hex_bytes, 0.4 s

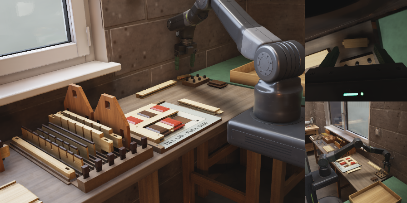R 136 486 1814, -7 99 11, 84 0 54, 85. Base. Camera 1359, -2 35 94, 100 6 0

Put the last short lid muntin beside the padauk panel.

7D37E59FE7ED81481A3A6800800800
